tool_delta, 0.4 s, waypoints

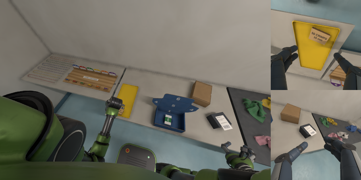R 556 617 52, 67 47 57, 74 -48 -48, 42, tips 0 -30 146, 12 29 147, -12 29 147. L -159 779 374, 18 94 30, -97 12 21, 97, tips 0 58 145, 12 -56 147, -12 -56 146. Base. Head 15 55. Camera 1698, 0 82 57, 100 0 0

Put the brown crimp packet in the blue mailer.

R500500501500500500501t500500500i500501500m500499500 L514505541493535534501t500500500i500500500m500500500 B500500500 E501500
